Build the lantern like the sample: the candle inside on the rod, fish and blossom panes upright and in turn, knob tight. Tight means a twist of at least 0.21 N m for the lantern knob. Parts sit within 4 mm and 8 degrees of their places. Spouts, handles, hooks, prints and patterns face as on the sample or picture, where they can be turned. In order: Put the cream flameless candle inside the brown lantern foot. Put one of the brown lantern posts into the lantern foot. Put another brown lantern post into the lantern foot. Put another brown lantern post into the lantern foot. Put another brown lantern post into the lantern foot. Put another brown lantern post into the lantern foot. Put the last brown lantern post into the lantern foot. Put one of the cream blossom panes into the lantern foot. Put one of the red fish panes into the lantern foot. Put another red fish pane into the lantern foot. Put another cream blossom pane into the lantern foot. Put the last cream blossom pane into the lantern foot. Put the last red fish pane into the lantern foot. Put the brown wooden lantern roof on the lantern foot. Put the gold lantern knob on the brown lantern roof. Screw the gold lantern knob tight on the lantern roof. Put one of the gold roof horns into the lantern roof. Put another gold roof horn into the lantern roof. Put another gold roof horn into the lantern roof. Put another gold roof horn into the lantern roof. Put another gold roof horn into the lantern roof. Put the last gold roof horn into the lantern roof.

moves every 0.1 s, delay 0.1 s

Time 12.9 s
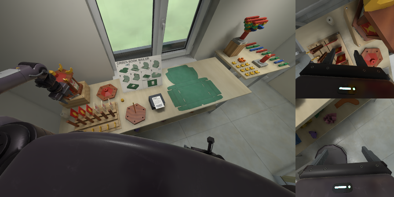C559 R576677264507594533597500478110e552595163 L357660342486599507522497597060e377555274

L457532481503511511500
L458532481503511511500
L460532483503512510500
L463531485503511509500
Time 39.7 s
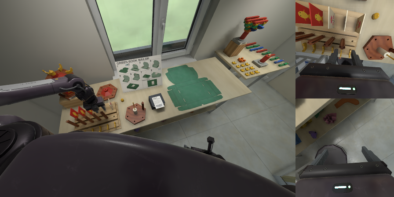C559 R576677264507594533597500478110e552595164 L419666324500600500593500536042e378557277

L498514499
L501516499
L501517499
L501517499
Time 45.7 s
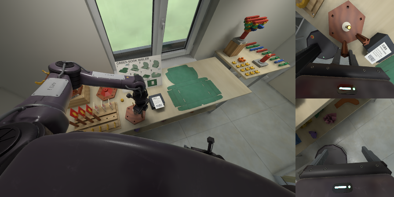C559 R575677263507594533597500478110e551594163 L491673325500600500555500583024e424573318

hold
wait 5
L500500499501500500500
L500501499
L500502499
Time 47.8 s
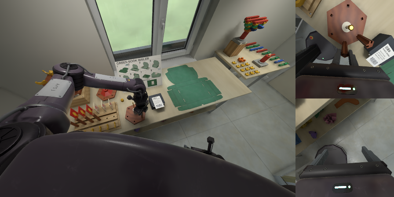C559 R575677264507594533597500478110e551594164 L491679325500600501555500583024e426575319

L500500499
hold
hold
hold
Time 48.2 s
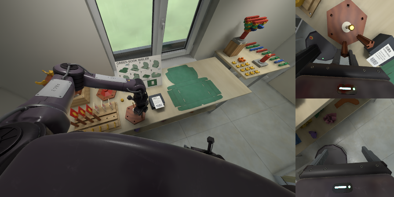C559 R575677264507594533597500478110e551595163 L491679325500600500555500583024e426576318

hold
hold
L499500499500500500518
hold
hold
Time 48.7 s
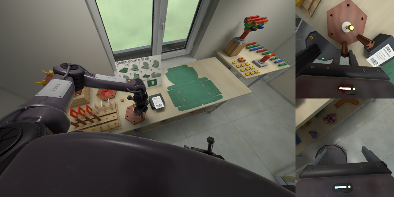C559 R575677263507594533597500478110e551594163 L491679325500600501555500583024e426576318

hold
hold
hold
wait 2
L500488499
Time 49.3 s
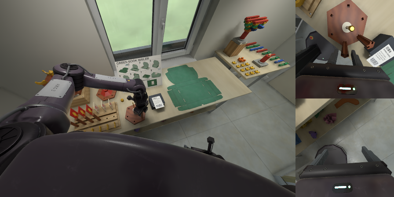C559 R575677263507594533597500478110e551594163 L491679325500600500555500583042e426576318

L500478499
L499477500
L497481499
L489486495500502500500
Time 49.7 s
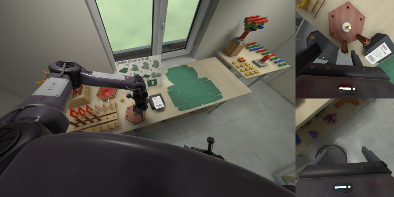C559 R575677263507594533597500478110e551594163 L491672325500600501555500583042e424573319

L478490491500505500500
L463493486500509500500
L450494483500511500500
L443496484500512500500
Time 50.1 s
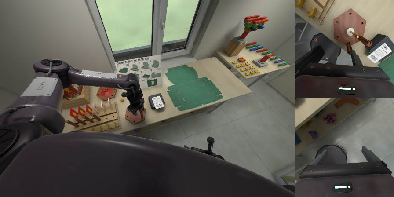C559 R575677263507594533597500478110e550594163 L481667321500600501562500579042e414569315

L441497486500513500500e450484464
L440497489500514500500e453483458
L440498491500514500500e457485452
L440499494500513500500e463485450
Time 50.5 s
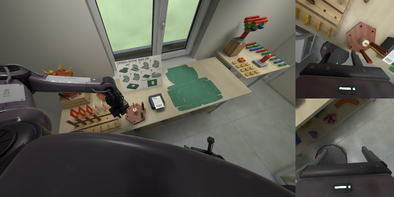C559 R575677263507594533597500478110e551594163 L459666316500600501574499567042e392563299

L439499498500513500500
L439499501499514500500
L439500503500514501500
L442501506500513501500
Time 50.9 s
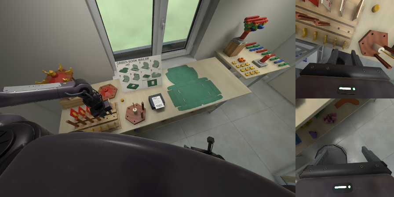C559 R575677264507594533597500478110e551595164 L429666315501600500587499549042e378557277

L447502508500512500500
L459504508500509500500
L472507506500506501500
L486510503501504501500
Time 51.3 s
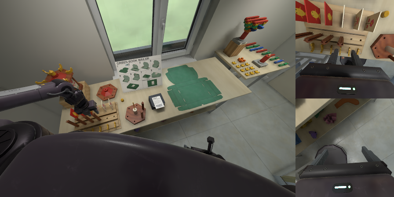C559 R576677264507594533597500478110e552595164 L408667318501600500594499534042e375554267

L496513500
L500516499500500500500
L501517499
L501517499
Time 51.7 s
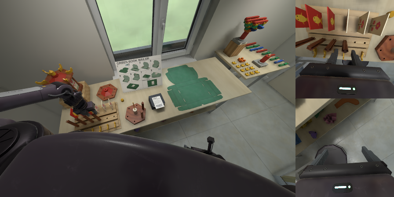C559 R576677264507594533597500478110e551595164 L402673319500600500595500530042e376555269

L501515499
L501509499
hold
hold
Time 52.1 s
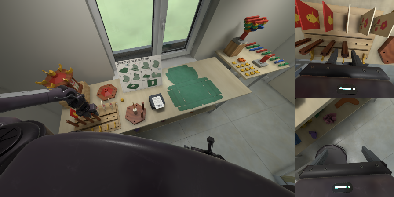C559 R576677264507594533597500478110e552595163 L402680319500600500595500530042e377557273

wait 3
L501499499
hold
L501498499
hold
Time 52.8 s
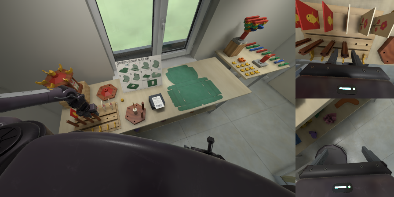C559 R576677264507594533597500478110e551595164 L402680319500600500595500530042e377557273

L501499499
L501499499500500500460
L501499499500500500460
L501499499500500500460
hold
L500499499500500500474
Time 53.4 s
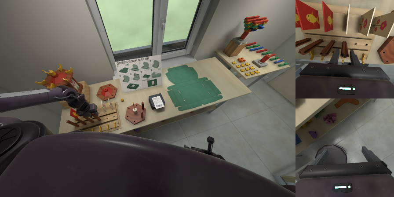C559 R576677264507594533597500478110e551595164 L402679319500600500595500530026e377557273

hold
hold
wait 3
L501489499
L501480499
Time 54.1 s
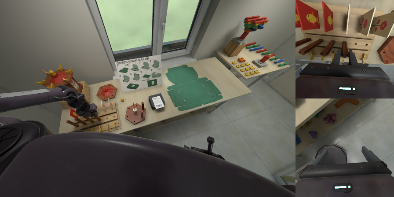C559 R576677264507594533597500478110e551595164 L402679319501600500595500530024e377557273

L502479500501499500500
L504483500500497500500
L509488502500491500500
L515491507500485500500
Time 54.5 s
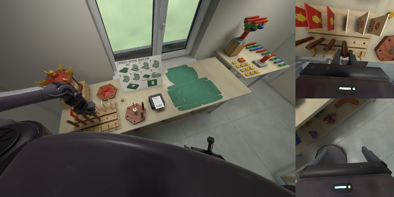C559 R576677264507594533597500478110e552595164 L403672320500600501595499531024e376555269

L522493510500478500500
L527495511500472501500
L529496512500470500500
L530497512500469500500
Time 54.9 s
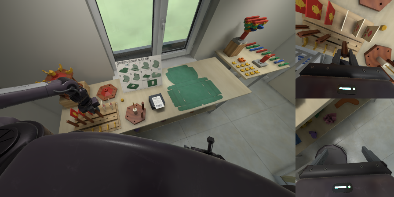C559 R576677264507594533597500478110e552595164 L412669324500600501580500560024e377556274

L530497512500469500500e510502526
L530497512500469500500
L529497514500468500500
L529499512499468500500
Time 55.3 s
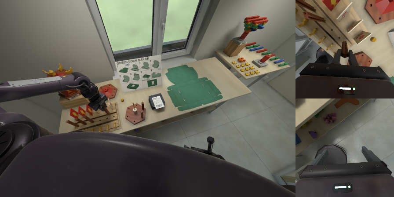C559 R576677264507594533597500478110e551595163 L425667330500600501544499590024e382558284

L530498512500469500500
L530498512501469500500
L530498513500468500500
L530498513500468500500
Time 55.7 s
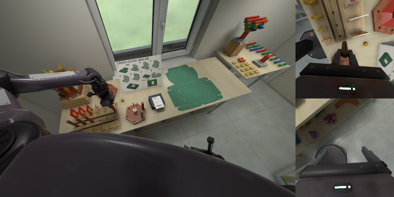C559 R575677263507594533597500478110e551594163 L436667335500600500503500600024e388561294

L529498512500468500500
L529498512501469500500e520504520
L529498512501469500500
L530498513500468500500
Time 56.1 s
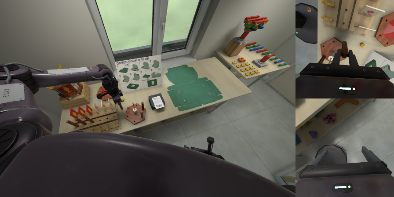C559 R575677263507594533597500478110e551594163 L450667341500600500451500587024e397564304

L530498512500468500500
L530499512500469500500
L529500513500469500500
L528501512501469500500
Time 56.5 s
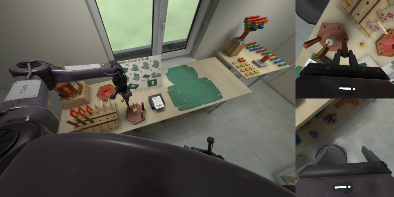C559 R575677263507594533597500478110e551594163 L463666347499600500416499555024e407568311

L526501511501472500500
L523503510501476499500
L516505506500483499500
L509507503500490500500e513503505
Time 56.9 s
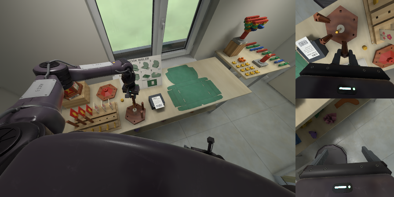C559 R575677263507594533597500478110e551594163 L473667352499600500402499519024e417572316

L503511501
L500513500501499500500
L500509499
L500502498500500500500
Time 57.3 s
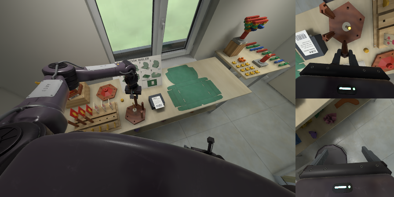C559 R575677263507594533597500478110e551594163 L477672354499600500400499506024e420574317

L500499499
hold
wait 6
L499500499
hold
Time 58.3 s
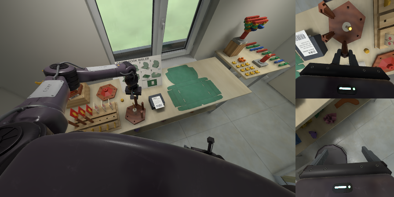C559 R575677263507594533597500478110e551594163 L477673354499600500400499506024e421575317

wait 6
L500500498
L500501498
hold
L500502499
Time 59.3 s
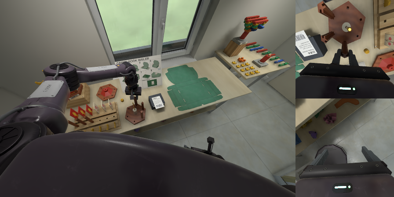C559 R575677263507594533597500478110e551594163 L476674354499600500400499506024e421575316

L500504499
L500505499
L500504499
L500505499
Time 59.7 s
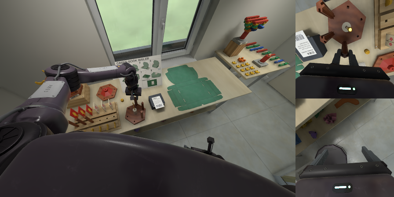C559 R575677263507594533597500478110e551594163 L476676354500600500400500506024e421576316

L500506499
L500507499
L499508499
L499508498
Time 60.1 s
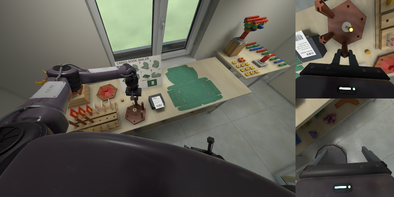C559 R575677263507594533597500478110e551594163 L477677354499600500400499506024e422576317

L499508498
L499509499
L499509499
L499508498
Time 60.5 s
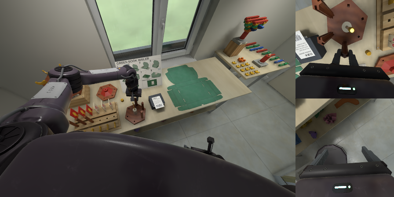C559 R575677264507594533597500478110e551594164 L477679354500600500400500506024e422577317

L499499498
hold
L500498500
hold
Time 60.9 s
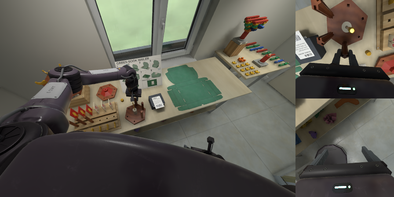C559 R575677263507594533597500478110e551594163 L476680354500600500400500506024e422578316

hold
hold
L500498498500500500518
hold
